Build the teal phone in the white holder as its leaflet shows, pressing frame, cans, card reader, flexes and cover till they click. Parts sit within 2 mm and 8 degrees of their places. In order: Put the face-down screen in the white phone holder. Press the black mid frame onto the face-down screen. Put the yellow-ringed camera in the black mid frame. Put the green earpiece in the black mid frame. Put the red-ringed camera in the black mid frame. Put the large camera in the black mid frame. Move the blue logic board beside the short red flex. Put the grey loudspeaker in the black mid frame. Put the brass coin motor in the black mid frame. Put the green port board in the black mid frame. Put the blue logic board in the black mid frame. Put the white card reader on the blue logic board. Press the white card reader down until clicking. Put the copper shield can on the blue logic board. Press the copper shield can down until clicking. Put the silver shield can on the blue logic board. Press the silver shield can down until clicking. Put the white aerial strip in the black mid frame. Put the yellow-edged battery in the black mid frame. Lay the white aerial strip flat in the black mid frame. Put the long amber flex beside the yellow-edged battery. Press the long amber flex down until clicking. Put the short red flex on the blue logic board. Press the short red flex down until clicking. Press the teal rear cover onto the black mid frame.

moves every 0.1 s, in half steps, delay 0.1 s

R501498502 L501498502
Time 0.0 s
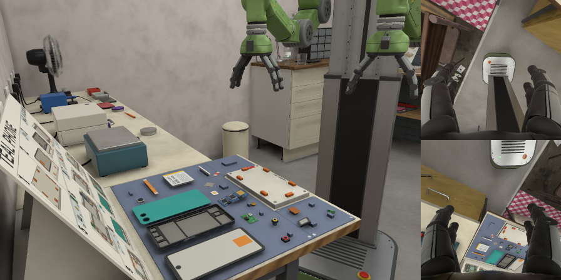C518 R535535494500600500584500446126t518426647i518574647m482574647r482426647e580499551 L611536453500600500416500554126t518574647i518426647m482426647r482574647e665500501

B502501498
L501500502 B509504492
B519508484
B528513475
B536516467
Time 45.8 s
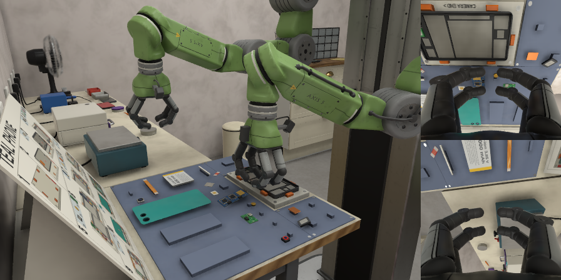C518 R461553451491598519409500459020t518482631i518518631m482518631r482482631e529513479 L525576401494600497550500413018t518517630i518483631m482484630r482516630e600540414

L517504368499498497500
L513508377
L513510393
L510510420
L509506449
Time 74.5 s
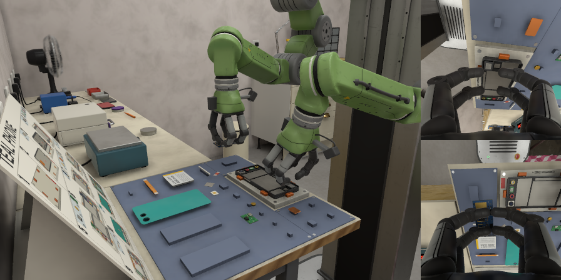C518 R510567445500600500550500414000t518492631i518508631m482509631r482492630e562525499 L542577414481596523422500437021t518518631i518482630m482482630r482518630e626536419

L464494476494426493500t500497499i500504498m500504498r500496498
L461496475495422491500t500500501i500500501m500500501r500500501
L458498471496420490500t500499499i500502499m500503499r500497499
L456500470498420490500t500500501i500499501m500499501r500501501
L456502470498420490500i500499501m500499501r500501501
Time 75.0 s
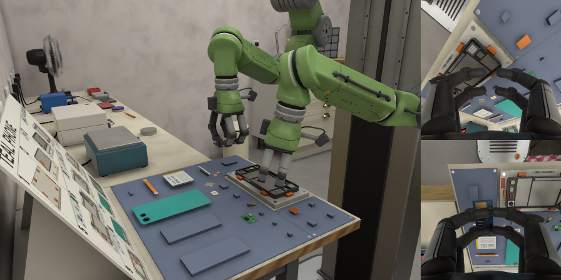C518 R510567445500600500550500414000t518492631i518508631m482509631r482492630e562525499 L530576406481598503487500401015t518516630i518485629m482486629r482514629e615539416

L454504470500422489500
L454506470501430492500
L460506472502446494500
L471508477502464496500
Rt500505498m500491496r500513490 L483506484501482498500
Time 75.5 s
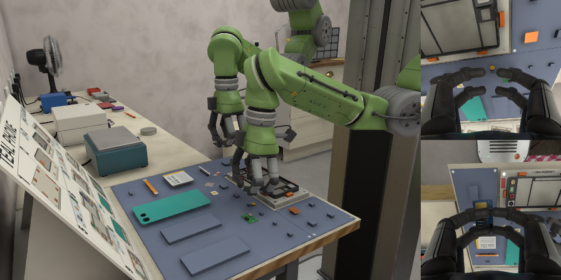C518 R510567445500600500550500414000t518492631i518508631m482509631r482492630e562525499 L519578399488599495539500408016t518516631i518484630m482484630r482516631e601539414

L494504493
hold
hold
hold
L503506499
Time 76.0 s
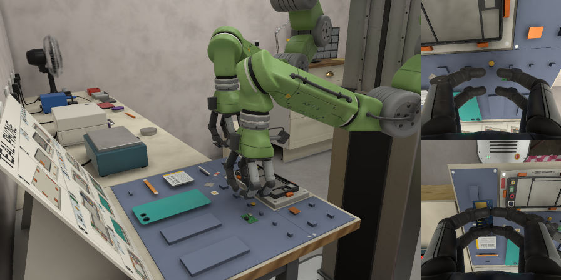C518 R510567445500600500550500414000t518492631i518508632m482509632r482492630e562525499 L518578398489599495543500410016t518516631i518484630m482484630r482516631e597539413

L503514499
L503524499
L503530499
L503528499
L503520499t500497500i500502500m500503500r500497500
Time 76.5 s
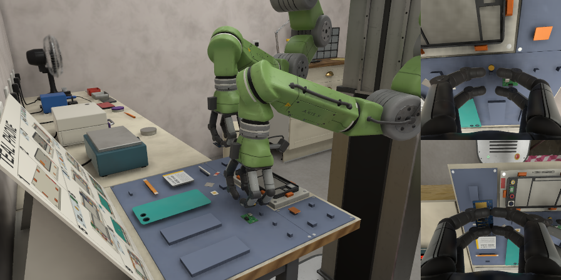C518 R510567445500600500550500414000t518492631i518508632m482509632r482492630e562525499 L518584398489599495543500410016t518516631i518484630m482484630r482516631e598541413

Lt500495500i500505500m500505500r500495500
Lt500495500r500495500
Lt500496500i500505500m500505500r500495500
L503500499t500497500i500505500m500505500r500495500
Lt500499500i500502500m500505500r500495500
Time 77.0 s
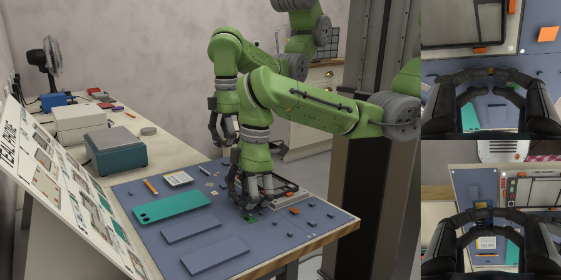C518 R510567445500600500550500414000t518492631i518508632m482509632r482492630e562525499 L518586398489599495543500410005t518510631i518489631m482490631r482510631e599542413

Lt500501499i500500499m500505500r500495500
Lt500498498i500504498m500502499r500498499
Lt500496497i500507496m500505496r500495496
L502496501t500493496i500511494m500508493r500491493
L504480502m500508494
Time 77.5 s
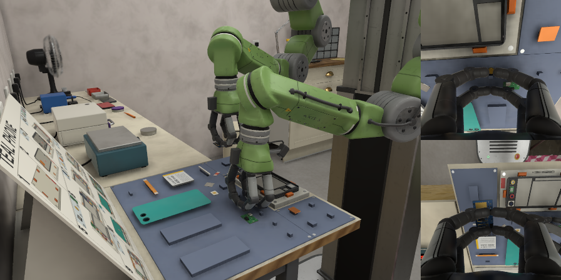C518 R510567445500600500550500414000t518492631i518508632m482509632r482492630e562525499 L518586398489599495543500410005t518510631i518490631m482494630r482506630e599542413

L511464505500498500500t500492495i500512494m500508495
L538460518500496500500
L570466534500494500500
Re498502499 L588480544500492500500e580490512
L586496543500490500500
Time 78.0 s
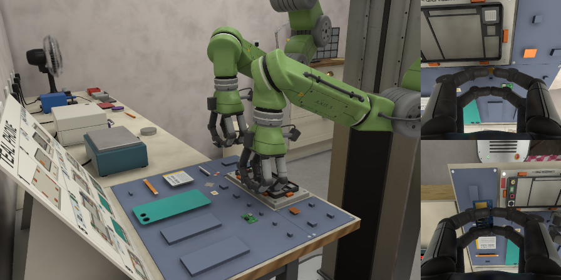C518 R510567445500600500550500414000t518492631i518508632m482509632r482492630e562525499 L529577404489599494547500412005t518510631i518490631m482494629r482506629e610540415

L561510530
L532518516501496498500
L513514505
hold
hold
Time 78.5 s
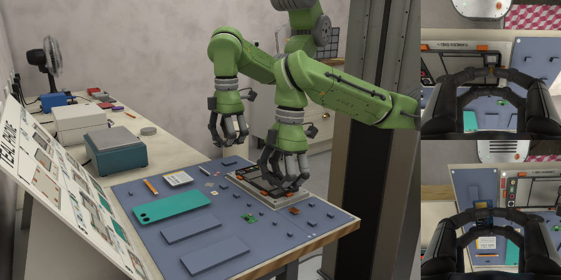C518 R510567445500600500550500414000t518492631i518508632m482509632r482492630e562525499 L538580408489599493550500413005t518510631i518490631m482494629r482506629e618540416

hold
L504502500503500499500
L503506499
L503506499
L503506499
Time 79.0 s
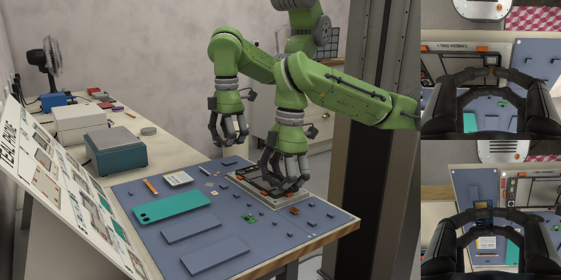C518 R510567445500600500550500414000t518492631i518508632m482509632r482492630e562525499 L538581409490599495550500413005t518510631i518490631m482494629r482506629e618540416

L503504499
hold
hold
Lt500494497i500509495m500506497r500494497
Lt500498499i500503498m500502499r500498499
Lt500501500i500499500m500499500r500501500
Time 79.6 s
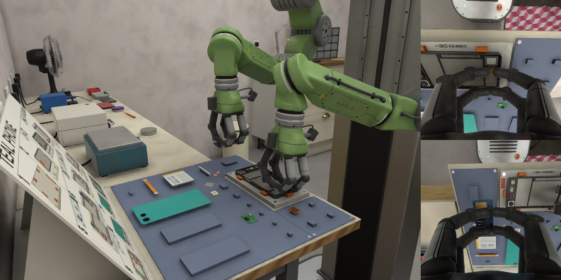C518 R510567445500600500550500414000t518492631i518508632m482509632r482492630e562525499 L538581408490599495550500413005t518510631i518490631m482494629r482506629e618541416

Lt500502500
Lt500503500i500497500m500498500r500502500
Lt500505500i500494500m500493500r500507500
Lm500492501r500508501
hold
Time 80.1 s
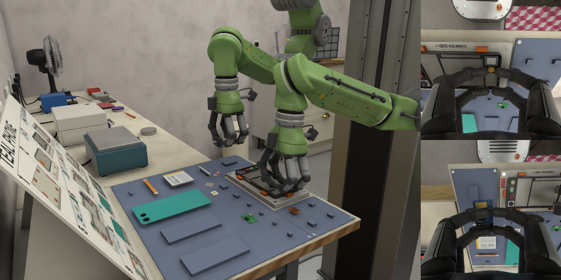C518 R510567445500600500550500414000t518492631i518508632m482509632r482492630e562525499 L538581408490599495550500413013t518515631i518486631m482489630r482511630e618541416

hold
L500490496i500500499r500502500
L495476491t500499499i500501499r500501500
L476474475501500498500r500499500
L451480451502502494500t500499500i500501500r500499500
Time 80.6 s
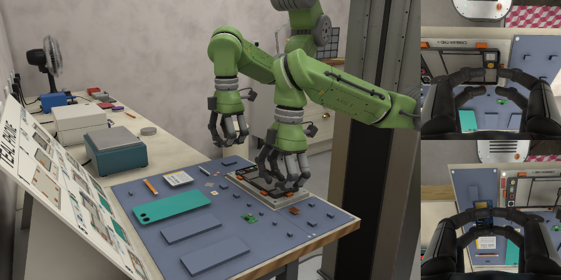C518 R510567445500600500550500414000t518492631i518508632m482509632r482492630e562525499 L537578407490599495550501413016t518516631i518484630m482485630r482516631e617540416

L432488430503502493500
L423494421503502493500
L426502423502500494500
L435506433502500496500
L453508452
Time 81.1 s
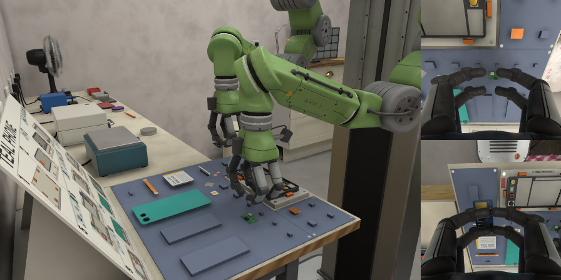C518 R510567445500600500550500413000t518492631i518508632m482509632r482492630e562525499 L519577389497600498549500413014t518515631i518485630m482485630r482515631e595536411

L471508470
L489506485
L498502495
hold
hold
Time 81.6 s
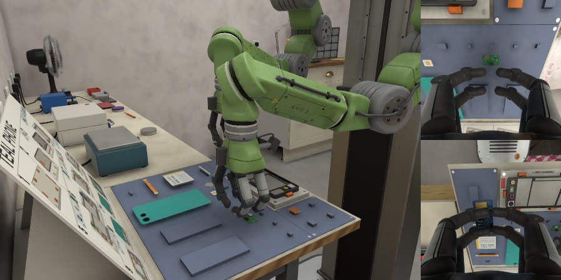C518 R510567445500600500550500414000t518492631i518508632m482509632r482492630e562525499 L513579384497600498549500413014t518515631i518485630m482485630r482515631e586535407

L503506499
L503514499
L503524499
L502532501
L503528499
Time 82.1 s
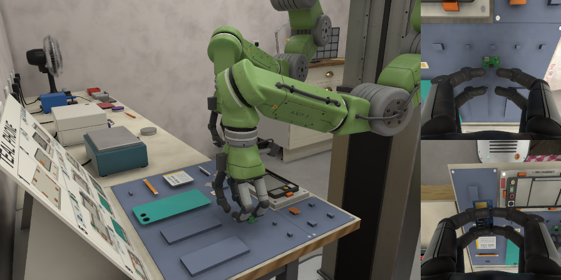C518 R510567445500600500550500414000t518492631i518508632m482509632r482492630e562525499 L513583384497600498549500413014t518515631i518485630m482485630r482515631e587536407

L503520499t500497500i500503500m500503500r500497500
Lt500495500i500505500m500505500r500495500
Li500505500r500495500
Lt500496500i500505500m500505500r500495500
Ri500487491m500492497 Lt500496500i500505500m500505500r500495500
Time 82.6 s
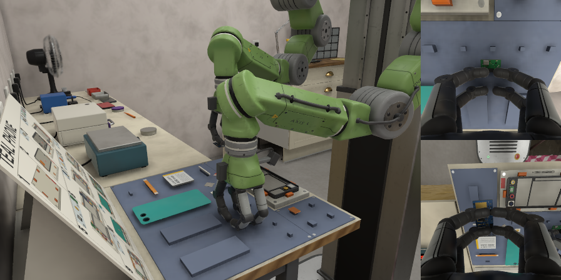C518 R510567445500600500550500414000t518492631i518508632m482509632r482492630e562525499 L513586384497600498549500413005t518510631i518490631m482489630r482510631e587538407

Lt500496500i500505500m500505500r500495500
Lt500501499i500500499m500505500r500496500
Lt500498497i500505496m500503498r500497498
Ri500491494m500490493r500506498 Lt500495496i500509494m500506495r500494495
Rt500508494i500492497m500488492r500507497 Lt500492495i500511493m500509493r500491493
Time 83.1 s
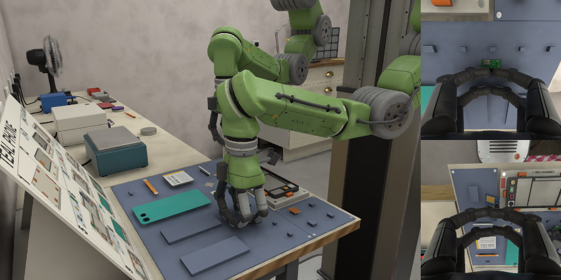C518 R510567445500600500550500414000t518492632i518503628m482508632r482496627e562525499 L513586384497600498549500413004t518510631i518491631m482493631r482506631e587538407

L502494501m500508494
Rm500489493 L502478501i500512494m500508495
Rr500508496 L508464508500512500500i500512493
L519462521500534500500
Rt500508495 L528470536500554500500
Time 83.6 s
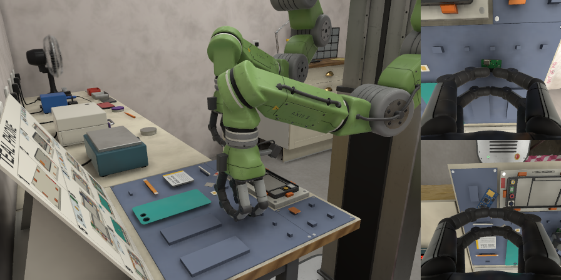C518 R510567445500600500550500414000t518492631i518503629m482507631r482495628e562525499 L513581385497600498543500410003t518510631i518491631m482494629r482506630e587537408

Rt500505497i500496499m500494497r500504499 L534480543500568500500
Rt500502498i500499500m500497498r500501500 L535488545501572498500
Ri500499500r500501500 L537494546501574498500
Ri500500499m500497498 L535496545500574500500
L537498546500574500500
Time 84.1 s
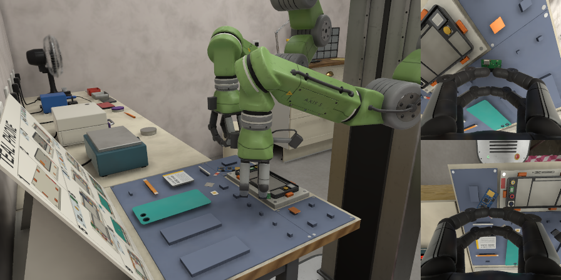C518 R510567445500600500550500414000t518492632i518504629m482507631r482495629e562525499 L522577396496600500483499402003t518510631i518491631m482494629r482506630e596534412

Rr500501500 L536500548500574500500
Ri500499500m500497498 L536502548501574498500
L535506545501572498500
L531508539502564501500
L525510533502550501500
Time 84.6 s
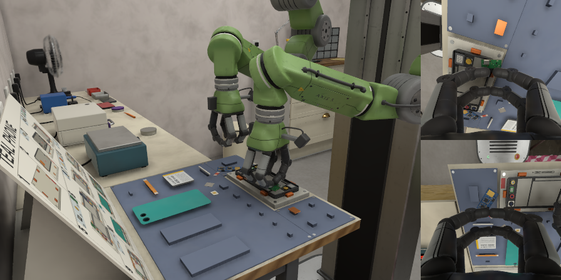C518 R510567445500600500550500414000t518492631i518505629m482507631r482494629e562525499 L531578409497600502426499433003t518510631i518491631m482494629r482506630e606533415

L517514520500532500500
L509514510500516500500
L504508502
hold
L503500499
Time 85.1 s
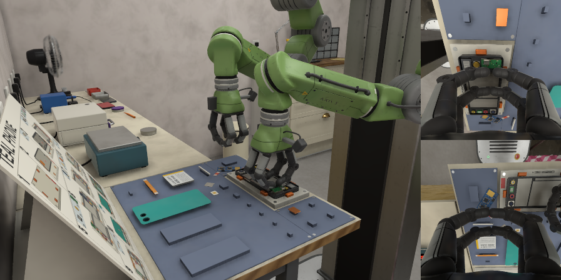C518 R510567445500600500550500414000t518492631i518505629m482507631r482494629e562525499 L533581413498600503413499450003t518510631i518491631m482494629r482506630e610533415

hold
hold
L503500499497498501500
L504502502495496502500
Rm500498497 L504506502494496504500
L504510502
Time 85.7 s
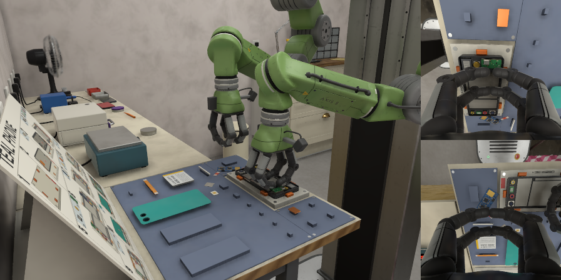C518 R510567445500600500550500414000t518492631i518505629m482507631r482494629e562525499 L533581413497600500414497448003t518510631i518491631m482494629r482506630e611533415

Rm500498498r500501499
L501502498499500502500
hold
hold
L504498500
hold
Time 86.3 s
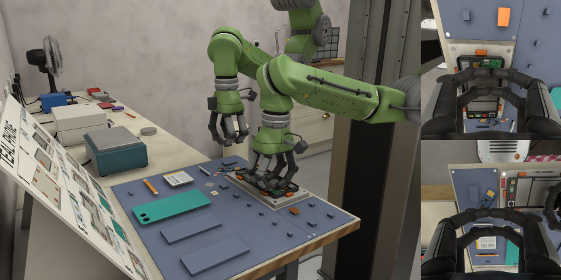C518 R510567445500600500550500414000t518492631i518505629m482507630r482494629e562525499 L533582413495600499415495448003t518510631i518491631m482494629r482506630e612534415

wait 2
Rm500497499 Lt500496498i500506497m500504498r500495498
Lt500501500i500501500m500501500r500499500
Li500499500m500499500r500501500
Lt500502500i500498500m500498500r500502500
Lt500503500i500496500m500496500r500504500
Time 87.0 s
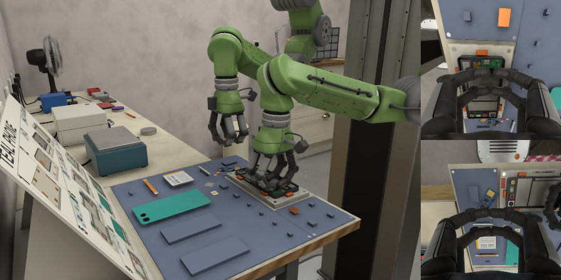C518 R510567445500600500550500414000t518492631i518505629m482507630r482494629e562525499 L533582413495600499415495448004t518511631i518491631m482493630r482507630e612534415

Lt500505500i500494500m500493500r500507500
Lt500503499r500507500
Li500498499
Rt500502498i500499500 L503496499
R497496501499506502500t500500499i500502501m500500499r500499500 L503484497
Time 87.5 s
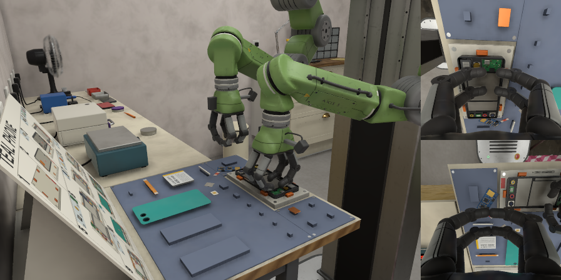C518 R510567445500600500550500414000t518492631i518505629m482507630r482494629e562525499 L533582413495600499415495448014t518515630i518485631m482486630r482514630e612534415

R493494501498514504500t500495499i500507502m500505500r500494501 L505474489504500502500t500502500i500498500m500497500r500503500
R488494502497528507500t500493500i500510502m500508501r500492501 L513472464514502504500t500503500i500496500m500496500r500504500
R487498501497540512500t500494500i500509501r500493501 L525480437521502507500
R482508501496552516500 L528490425523504508500e515484506
R480520500497558518500i500502500m500502500 L528502429519504506500e505484504
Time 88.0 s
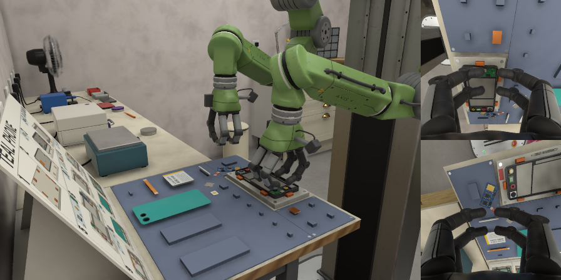C518 R507566446494600498529500404013t518485631i518514630m482514631r482486630e562527499 L536577404492599510414498448020t518518630i518482630m482482630r482518630e614533416

R480540500497552516500 L520506448512502503500
R485554500499540513500 L511506468506500502500
R489548500499524508500t500501500i500499500m500499500r500501500e505522504 L506502485
R497532501
R502516501
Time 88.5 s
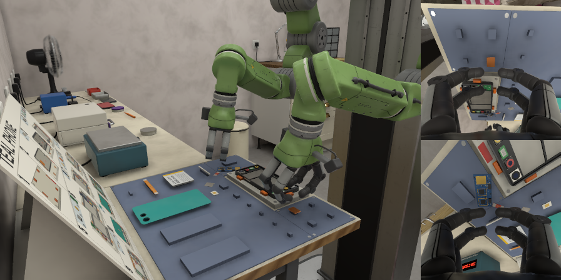C518 R502577446483599501493500400014t518485631i518515630m482514631r482485631e563536500 L540578395489598518414500450021t518518630i518482630m482482630r482519630e615531416

L502500501
hold
hold
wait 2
R502506501
R502514501
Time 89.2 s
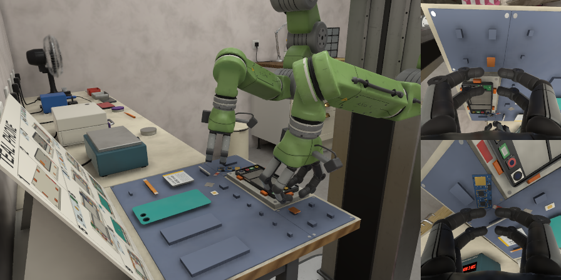C518 R502578446483598501493500400013t518486631i518514630m482514631r482486631e563537500 L539578395490598518414500450021t518518630i518482630m482482630r482519630e615531416

R503524499
R501530498
R503528499
R502518501t500503500i500498500m500497500r500503500
R503508499t500505500i500495500m500495500r500505500
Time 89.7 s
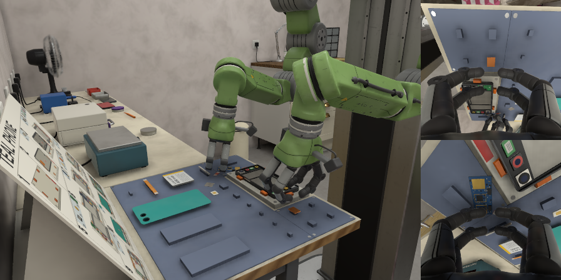C518 R502585446483599501493500400013t518486631i518514630m482514631r482486631e564539501 L539578395490598518414500450021t518518630i518482630m482482630r482519630e615531416

Rm500495500r500505500
Rt500504500i500495500m500495500r500505500
Rt500504500i500495500m500495500r500505500
Rt500499500i500499500m500499500r500501500
Rt500502497i500496497m500497497r500503497
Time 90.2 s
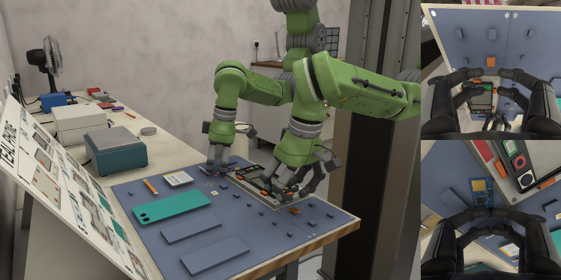C518 R502585446483598501493500400004t518490631i518510631m482507631r482492631e564539501 L540578395489598518414500450021t518518630i518482630m482482630r482519630e615531416

Rt500505496i500492495m500493495r500507495
Rt500507496i500490494m500491494r500509494
R502498501
R502488501i500489494m500491495
R503478499t500507496
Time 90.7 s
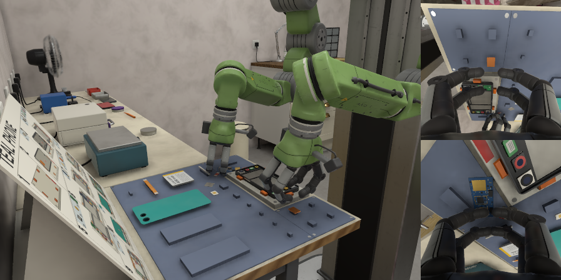C518 R502586446483599501493500400004t518490631i518510631m482506629r482494629e564539501 L539578395489598518414500450021t518518630i518482630m482482630r482519630e615531416

R503474499
R503474499
R503484499
hold
hold
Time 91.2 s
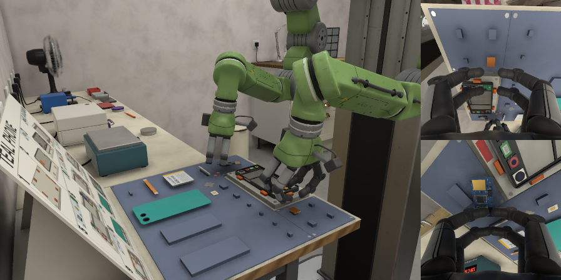C518 R502580446483598501493499400004t518490631i518509630m482506629r482494629e563538500 L539578395490598518414500450021t518518630i518482630m482482630r482519630e615531416

R502498501
R503498499502498501500 L503498499
R512492488502496501500 L503486497
R524488473504488500500 L504470495
R547486451509468499500t500508494r500509495 L509448489
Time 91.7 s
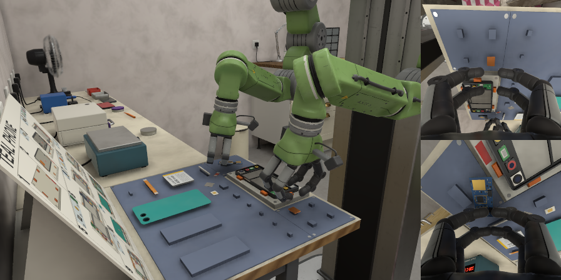C518 R504579444483598502497501400003t518490632i518509630m482506629r482494629e563537500 L540575394489598518414500450021t518518630i518482630m482482630r482519630e614529416

R565488430513448501500 L515438480
R573494420514438502500 L517458475
R568502427516438504500 L517486475
R548510449512454503500 L513500484
R529516473506474501500
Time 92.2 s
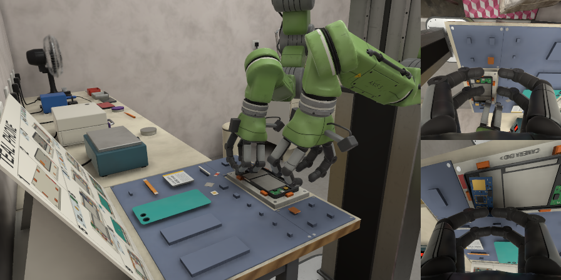C518 R519579426478597505543514411003t519490631i518509630m482506629r482494629e561535493 L543566389489598518414500450021t518518630i518482630m482482630r482519630e614525416

R513512490500488500500 L503500499
hold
R503500499
hold
Ri500491495
hold
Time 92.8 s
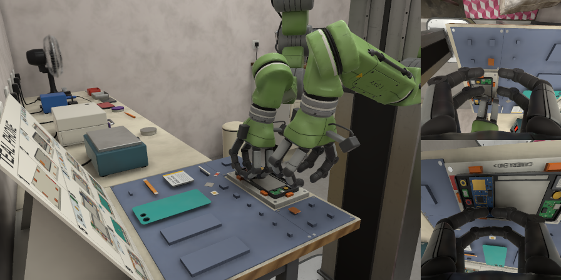C518 R521580425478597504548514413003t519490631i518509630m482506629r482494629e561535493 L543566389489598518414500450021t518518630i518482630m482482630r482519630e614525416

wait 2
R500502500
R501504498502500501500
R501506498
R503506499
hold
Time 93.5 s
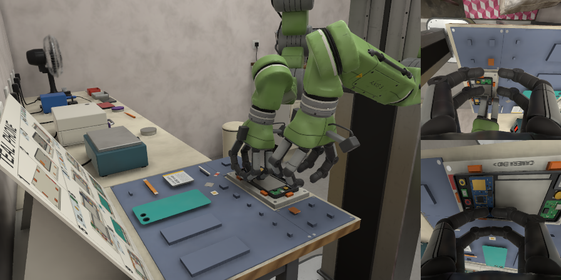C518 R520581425478597505548515414004t519490631i518509630m482506629r482494629e561536492 L543567389489598518414500450021t518518630i518482630m482482630r482519630e614525416

R503500499
hold
hold
R503498499
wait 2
R502498501
hold
R503498499
hold
R503500499
hold
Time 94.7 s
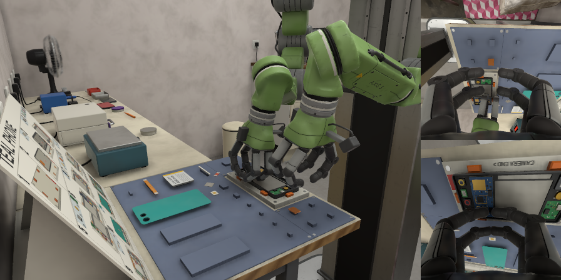C518 R520582425478597505548515414004t519490631i518509630m482506629r482494629e561536492 L543567389489598518414500450021t518518630i518482630m482482630r482519630e614525416

R503500499500498500500
R503500499
hold
Rt500509493i500491496
Rt500507495i500493497m500493496r500507496
Rt500502499i500497499m500498499r500502499
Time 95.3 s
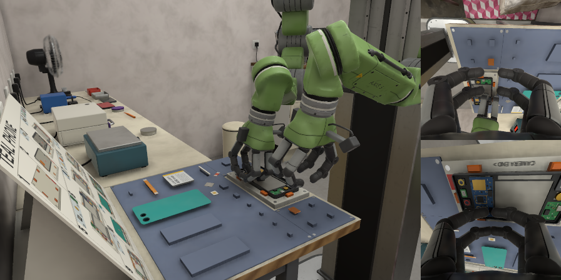C518 R520582425478597505549515414004t519490631i518509631m482506629r482494629e561536493 L543567389489598518414500450021t518518630i518482630m482482630r482519630e614525416

Rt500499500i500500499m500501500r500499500
Rt500498500i500501499 L503500499
Rt500497500i500502499m500502500r500498500
Rt500495500i500505500m500506500r500494500
Rt500497500
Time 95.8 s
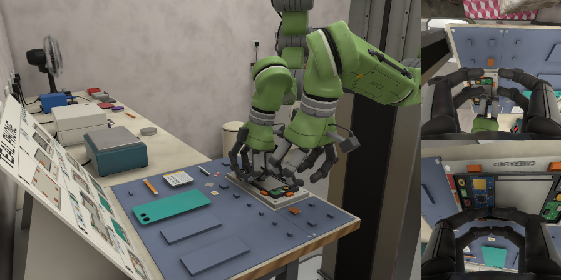C518 R520582425478597505549515414006t519488631i518510630m482507630r482492630e561536493 L543567389489598518414500450021t518518630i518482630m482482630r482519630e614525416

Rm500505501r500495501
hold
R501496498t500501500 L502500501
R495484496m500501500 L495498511
R484470491496500500500t500498499i500502500m500503500r500497500 L490502519
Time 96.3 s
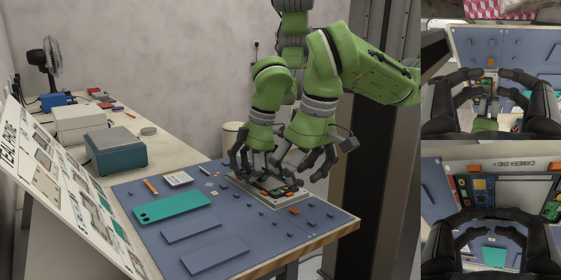C518 R520582425478597505549515414013t519485631i518514630m482513631r482486630e561536492 L543567389490598518414500450021t518518630i518482630m482482630r482519630e614525416

R456472475486500503500i500503500m500504500r500496500 L487528525
R426482460478498506500t500497500i500503500e481500479 L490556524
R414494452477496508500 L494556515
R417502454477496508500 L498540506
R439506465 L502520501
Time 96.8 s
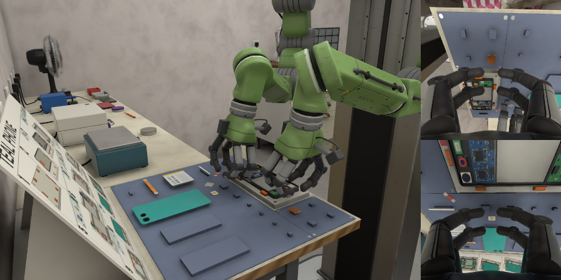C518 R506577417475597492550506413019t519483631i518517631m482517631r482483630e557535488 L540575394490598518414500450021t518518630i518482630m482482630r482519630e614530416

R464508478492500503500
R485504489
hold
L502500501
hold
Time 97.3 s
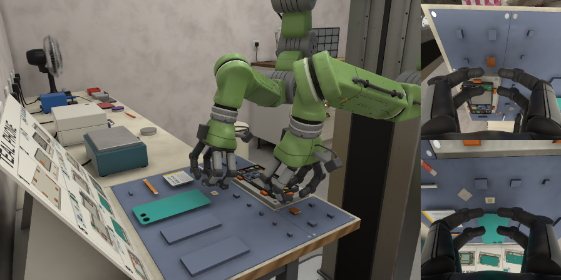C518 R497578412473595485550501413019t519482631i518517631m482517631r482482630e554536484 L540578395489598518414500450021t518518630i518482630m482482630r482519630e615531416

hold
R502506501
R502516501
R502526501
R503532499
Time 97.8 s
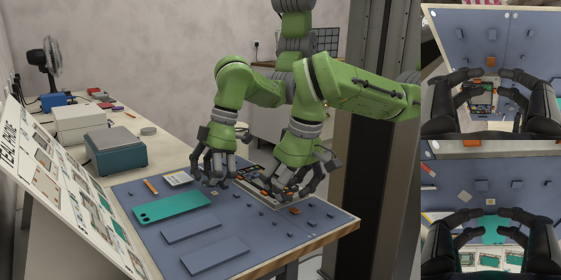C518 R496580412473595485550501413019t519482631i518517631m482517631r482482630e554537485 L539578395489598518414500450021t518518630i518482630m482482630r482519630e615531416

R503528499
R503520499t500504500i500497500m500497500r500503500
R503510499t500506500i500495500m500495500r500505500
Rm500495500
Rt500499500i500499500m500499500r500501500
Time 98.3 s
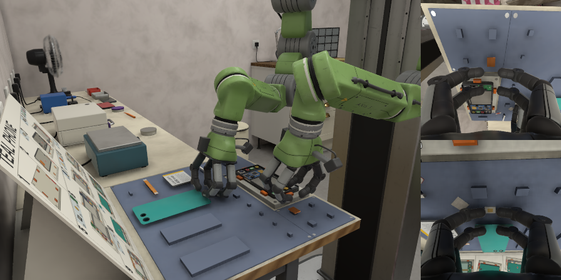C518 R496585412473595485550501413014t519486630i518515630m482515631r482485630e554539485 L540578395489598518414500450021t518518630i518482630m482482630r482519630e615531416

Rt500501498i500496498m500497498r500503498
Rt500503498i500494497m500495497r500505497
hold
Rt500504499i500494498
Ri500493498
